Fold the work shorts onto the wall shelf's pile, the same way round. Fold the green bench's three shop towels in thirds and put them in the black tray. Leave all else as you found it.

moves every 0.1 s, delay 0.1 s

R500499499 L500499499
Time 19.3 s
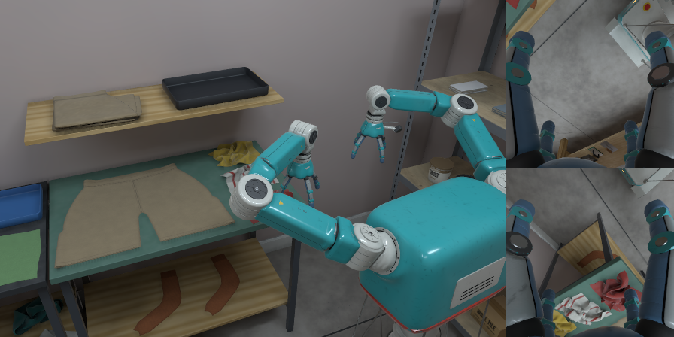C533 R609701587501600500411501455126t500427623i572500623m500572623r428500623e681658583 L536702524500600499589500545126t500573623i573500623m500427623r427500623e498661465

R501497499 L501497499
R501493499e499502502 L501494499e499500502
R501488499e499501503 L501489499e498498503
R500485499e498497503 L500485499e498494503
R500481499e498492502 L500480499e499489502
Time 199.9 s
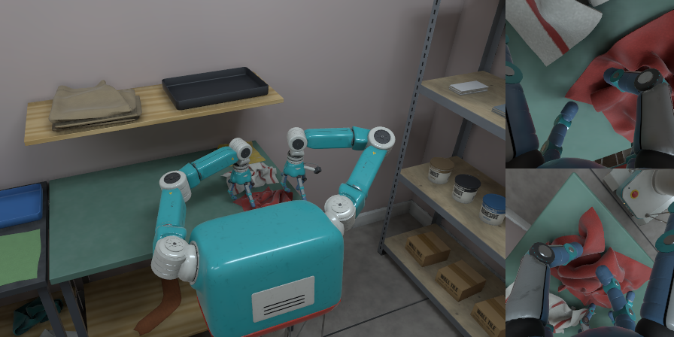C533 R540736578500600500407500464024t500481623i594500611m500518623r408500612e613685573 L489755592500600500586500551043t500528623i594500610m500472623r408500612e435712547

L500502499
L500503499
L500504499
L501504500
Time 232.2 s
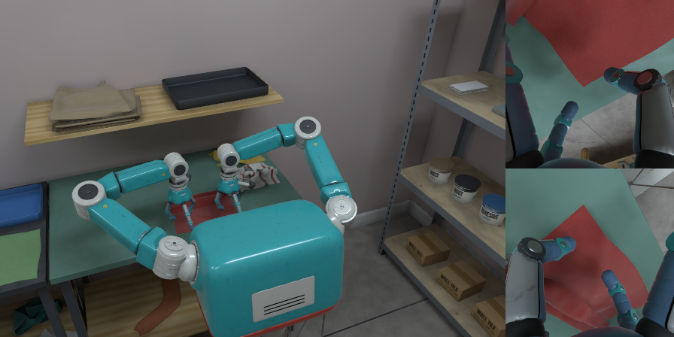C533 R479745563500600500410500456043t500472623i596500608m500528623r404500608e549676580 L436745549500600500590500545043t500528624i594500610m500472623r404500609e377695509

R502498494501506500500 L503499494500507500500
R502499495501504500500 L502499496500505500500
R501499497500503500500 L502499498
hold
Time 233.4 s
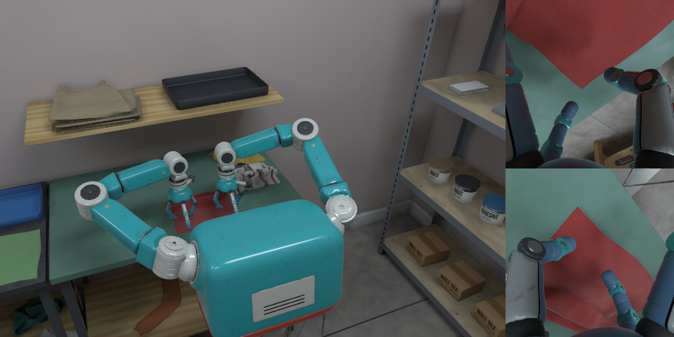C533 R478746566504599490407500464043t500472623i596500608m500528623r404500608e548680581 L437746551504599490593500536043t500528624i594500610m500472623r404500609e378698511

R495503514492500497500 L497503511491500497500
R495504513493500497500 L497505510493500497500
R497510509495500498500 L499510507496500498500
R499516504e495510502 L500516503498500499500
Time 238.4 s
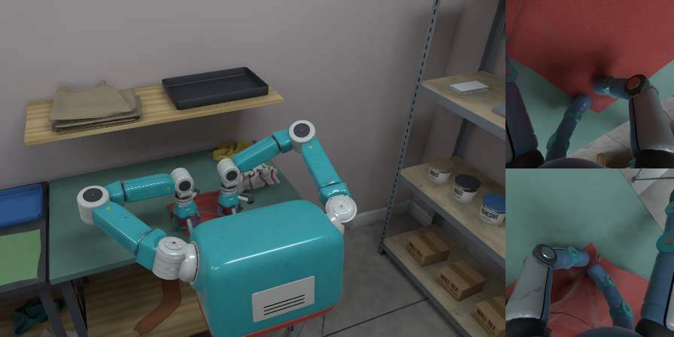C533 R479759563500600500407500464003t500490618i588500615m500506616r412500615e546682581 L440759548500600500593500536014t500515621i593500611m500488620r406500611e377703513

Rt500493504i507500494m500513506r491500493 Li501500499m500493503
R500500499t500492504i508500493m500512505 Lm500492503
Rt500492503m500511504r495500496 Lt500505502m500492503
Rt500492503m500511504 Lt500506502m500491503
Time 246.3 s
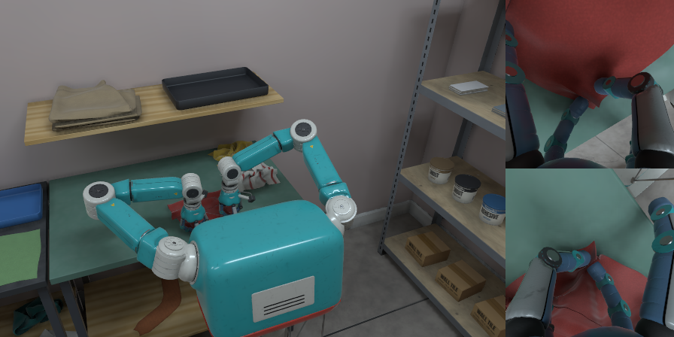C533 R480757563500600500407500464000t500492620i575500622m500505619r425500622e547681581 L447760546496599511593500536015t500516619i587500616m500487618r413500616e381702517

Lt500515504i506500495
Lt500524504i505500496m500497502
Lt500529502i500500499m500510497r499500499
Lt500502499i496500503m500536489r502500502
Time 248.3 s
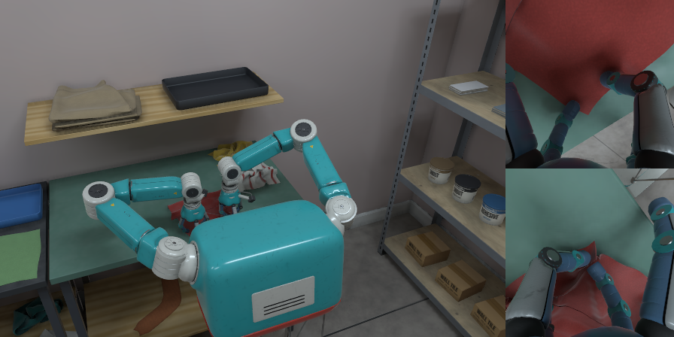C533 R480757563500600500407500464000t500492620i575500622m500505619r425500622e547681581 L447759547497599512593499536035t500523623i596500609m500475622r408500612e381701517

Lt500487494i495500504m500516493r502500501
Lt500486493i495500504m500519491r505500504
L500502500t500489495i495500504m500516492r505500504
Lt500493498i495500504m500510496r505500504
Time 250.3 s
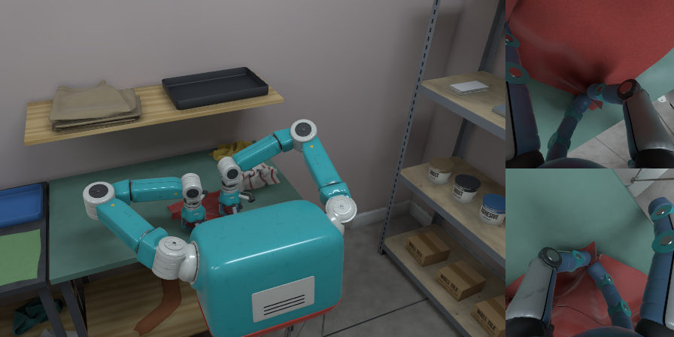C533 R480757563500600500407500464000t500492620i575500622m500505619r425500622e547681581 L447760547497599512593499536000t500506619i588500615m500493619r408500612e381702517

L501501499t500491495i499500501r505500504
Lm500515491r506500504
Lr504500502
Li499500500r502500501
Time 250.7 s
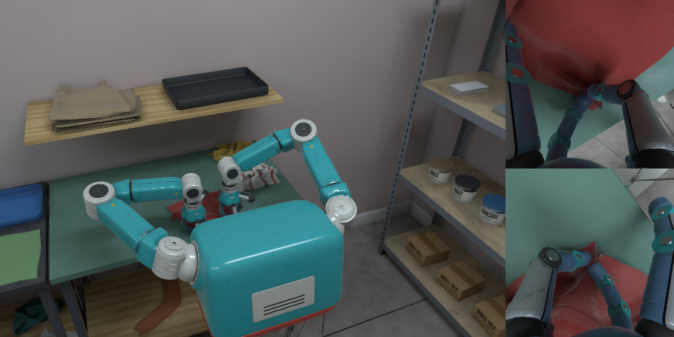C533 R480757563500600500407500464000t500492620i575500622m500505619r425500622e547681581 L447760547497599512593499536000t500506619i586500617m500493619r415500617e381702517

Lr503500502
Lr505500503
hold
Lr502500501
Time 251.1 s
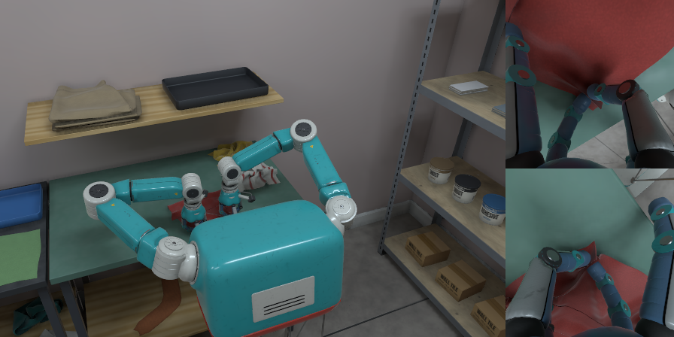C533 R480757563500600500407500464000t500492620i575500622m500505619r425500622e547681581 L447760547497599512593499536000t500506619i582500620m500493619r417500619e381702517

Lr501500500
Lr501500500
Lr502500501
Lr503500501
Lr503500501
hold
L500500500
R500496501 L500497501
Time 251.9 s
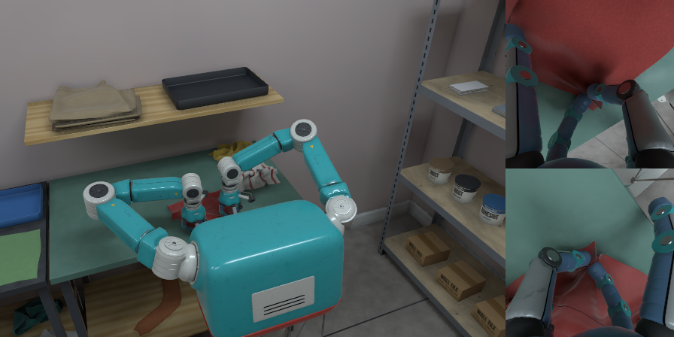C533 R480757563500600500407500464000t500492620i575500622m500505619r425500622e547681581 L447760547497599512593499536000t500506619i581500620m500493619r424500622e381702517

R499493504 L499494503499500500500
R497488507 L496488505498500501500t500490494
R496485509 L495483508498500501500m500516490
R496484510 L494482509498500500500
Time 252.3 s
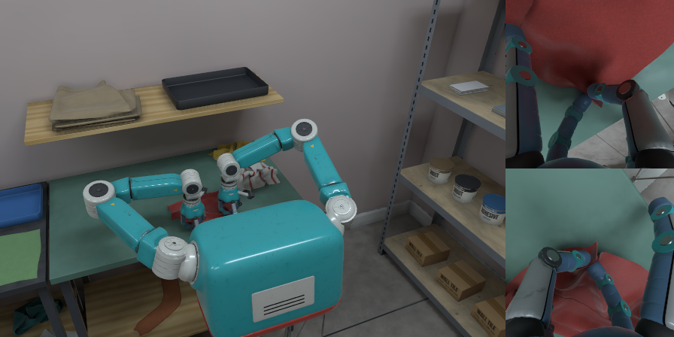C533 R479754565500600500407500464000t500492620i575500622m500505619r425500622e547680581 L446756549496599509593500536000t500506620i581500620m500493619r424500622e381701517

R496486511 L493484510497500499500
R495487513500501500500 L492485512496500499500t500489493m500516489
R495488514 L492486513496500499500
R495489514499500500500 L492488513496500498500
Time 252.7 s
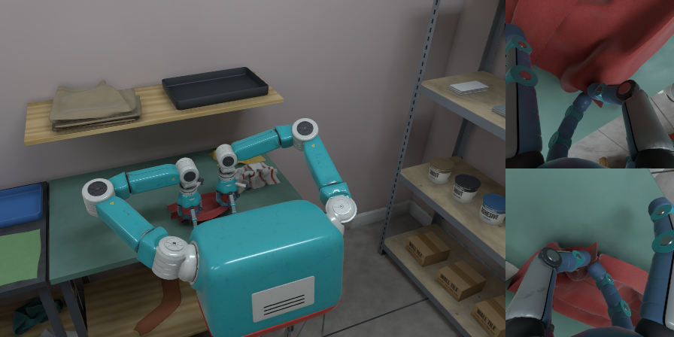C533 R477748571500600500406500465000t500492620i575500622m500505619r425500622e548680581 L442749555497600504593501536000t500506620i581500620m500493620r424500622e381698517

R494490514498500500500 L491489514496500498500
R494492515498500499500 L490491515496500499500
R495493516498500499500e494502499 L491492515496500499500
R496494513 L493494512496500499500
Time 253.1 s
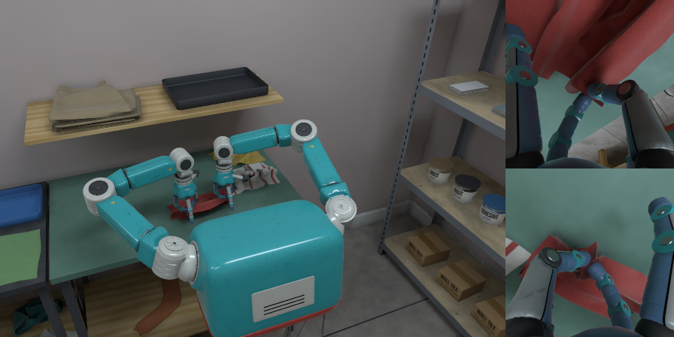C533 R474745577501600497406500465000t500492620i575500622m500505619r425500622e547681582 L439746560500600498593501536000t500506620i581500620m500493620r424500622e382698517

R497496508499500500500 L495495507
R499498503 L497497503499500500500
hold
hold
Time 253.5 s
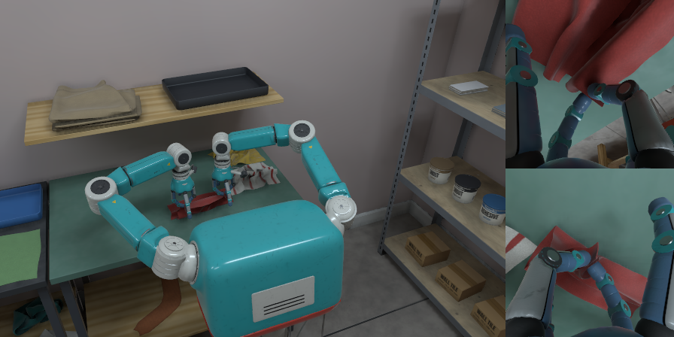C533 R473744580501600495406499465000t500492620i575500622m500505619r425500622e545682581 L437745563501600495594501535000t500507620i581500620m500493620r424500622e383698519

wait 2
R501498499 L501499498
R502498497 L501499496 B503500500
R503498494 L502498494 B506500501
R503499493 L503499493 B508500501
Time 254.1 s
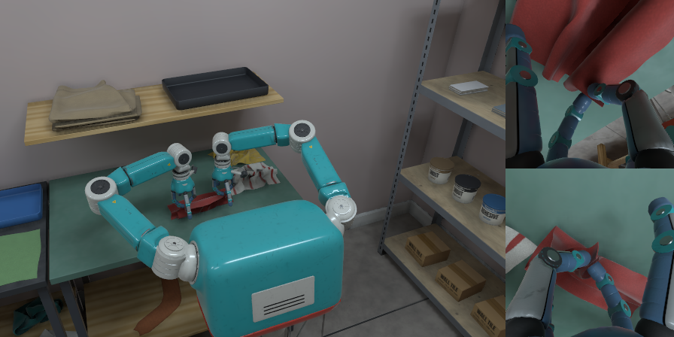C533 R473743580501600495406500465000t500492620i575500622m500505619r425500622e545682582 L437745563501600495593501536000t500507620i581500620m500493620r424500622e383698519

R504499489 L504499489 B510500502
R505499487 L505498487 B512500502
R506499487 L505499486 B514500503
R506498486 L505499486 B515500503
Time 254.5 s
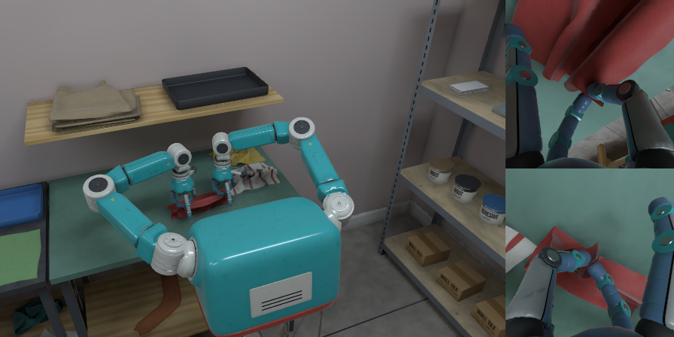C533 R473744580501600495406500465000t500492620i575500622m500505619r425500622e545680587 L437745563501600495593501536000t500506620i581500620m500493620r424500622e379698523

R506498485 L505498486 B514500503
R506498486 L506498486500501500500 B514500502
R506498488e502495498 L506498488 B513501502
R505499490500501499500e502495498 L504499491e499496497 B511501502
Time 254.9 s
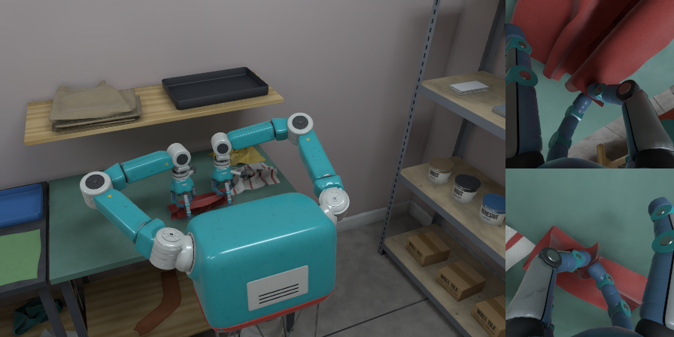C533 R473743580501600496407499464000t500492620i575500622m500505619r425500622e544678593 L437745563501600495593501536000t500506620i581500620m500493620r424500622e377697526

R505499491e502497499 L504499491 B509501500
R504498493e502497499 L504498493 B507501499
R503499497 L502499497 B504501499
L501499499500501500500
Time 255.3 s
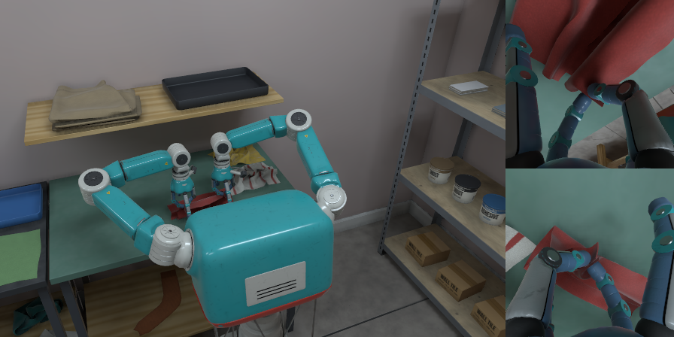C533 R473743580502600495407500464000t500492620i575500622m500505619r425500622e543677595 L437745563501600495593501536000t500506620i581500620m500493620r424500622e375696528

hold
hold
hold
hold
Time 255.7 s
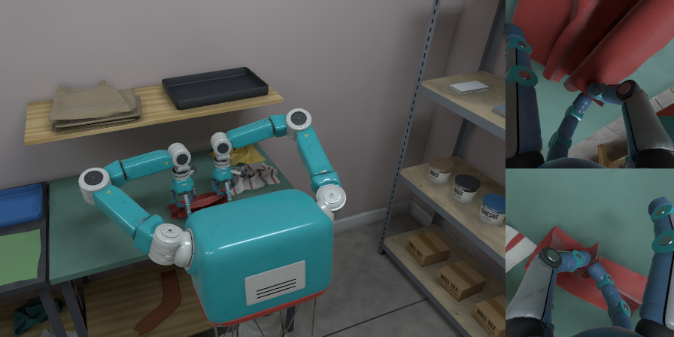C533 R473743580502600495407500464000t500492620i575500622m500505619r425500622e543677595 L437745563501600495594501535000t500506620i581500620m500493620r424500622e376696528

hold
R500499500499500500500 L500498500499500500500 B500500500
R499499502497500499500 L499498502497500499500
R499499503495500498500 L498499503495500498500
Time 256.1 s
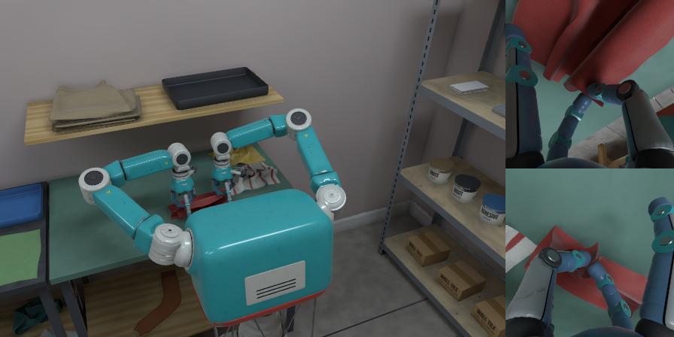C533 R473743581502600494407500464000t500492620i575500622m500505619r425500622e543678596 L437745564501600494594501535000t500506620i581500620m500493620r424500622e376696529

R499499504493500497500 L498499504494500497500
R499498505492500497500 L497498505492500497500
R498498507491500497500 L496498506490500496500
R498499507490500496500 L497499506490500496500
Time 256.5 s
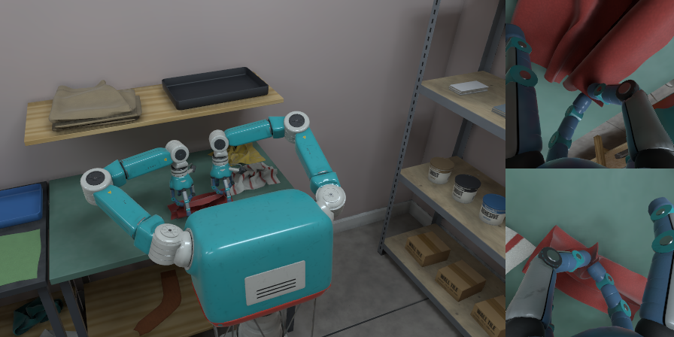C533 R472743582506599485407500464000t500492620i575500622m500505619r425500622e542681597 L436744565505599485594501535000t500506620i581500620m500493620r424500622e376698530

R497500507490500496500 L497499506490500496500
R498499507490500496500t500511493 L496498507490500496500
R498499507490500496500 L496498506490500496500
R498499507490500496500 L496498506490500496500
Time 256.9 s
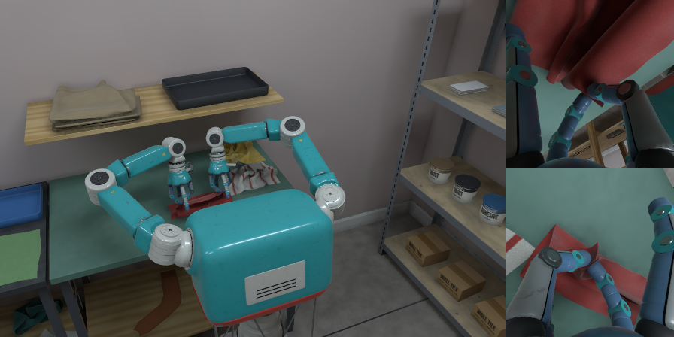C533 R471743586512594468407500464000t500492620i575500622m500505619r425500622e537689599 L434744569512594468594500535000t500507620i581500620m500493620r424500622e379701534

R498499507490500496500 L496499506490500497500e507500509
R498499507490500496500 L497499506490500497500e508495508
R498500507491500496500 L497498506490500496500
R498500507491500496500 L496498507490500496500
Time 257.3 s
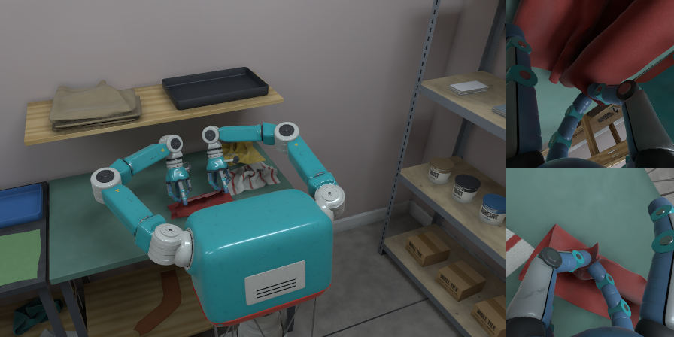C533 R470743588517588455407500464000t500492620i575500622m500506619r425500622e533693599 L433744571516588455594501535000t500507620i581500620m500493620r424500622e382701537

R498500507490500496500 L496499506490501496500
R498499508490500496500e491509496 L496499506490501496500e513486508
R498500507490500496500 L496499506490500497500e515481508
R499500506491500495500e478510488 L497497505492500497500e511492509
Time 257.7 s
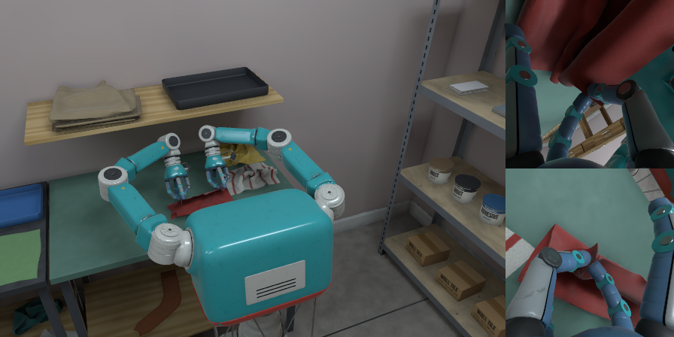C533 R469743591521579442406499465000t500492620i575500622m500506619r425500622e527699597 L432744574522578442594500535000t500507620i581500620m500493620r424500621e386701541

R499500505493500497500e481502487 L497499504493500497500e510501506
R500499503496500498500e485495488 L497499503495500498500e507501506
R501498501498500499500e489492490 L498497501497500499500
Re493495495
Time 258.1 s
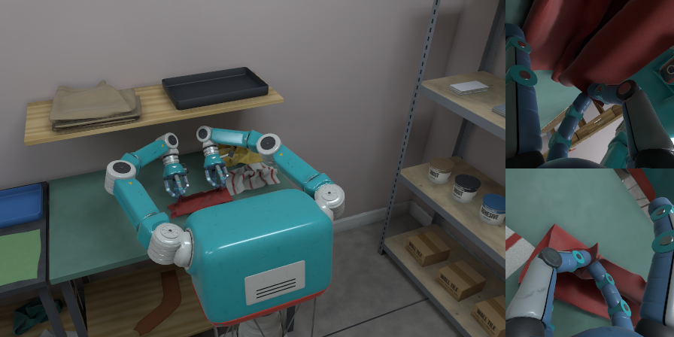C533 R468744593525571434406500465000t500492620i575500622m500506619r425500622e518701592 L431744576525571434594499535000t500507620i581500620m500493620r424500621e391699544

R501499501 Le501499501
L500499499
hold
hold
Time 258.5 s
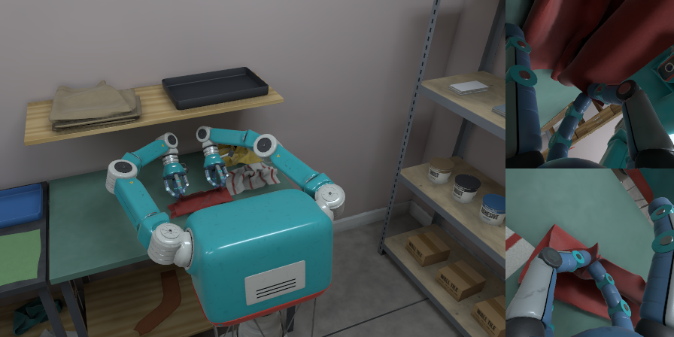C533 R468744593525570433406499465000t500492620i575500622m500506619r425500622e517700590 L431743576526570433593499536000t500507620i581500620m500493620r424500621e391699545

Rt500509495m500487492 Lt500489493m500516489
Rt500507496m500490494 Lt500493496i507500496m500511493r495500498
Rt500506497m500492496 Lt500503501i512500492m500499500r488500494
Rt500502499i506500498m500496498r495500498 Lt500510503i510500493m500490503r483500489
